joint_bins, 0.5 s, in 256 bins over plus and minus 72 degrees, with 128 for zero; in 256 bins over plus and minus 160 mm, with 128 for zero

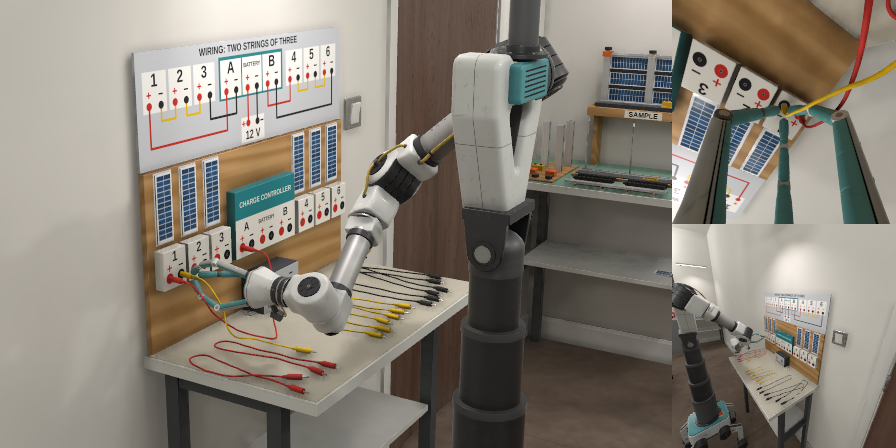R joints 53 3 -123 74 -30 -93 37, 612 120 966, 100 0 -4, 0 100 0, 14, tips 0 -14 199, 11 7 199, -11 6 199. Torso joints 513. Base. Camera -626 1631 1631, 49 -83 -27, -86 -51 0

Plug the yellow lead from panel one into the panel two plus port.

139 143 153 181 177 127 96 30 128 128 128 128 128 128 129 128 128 128 128 128 128
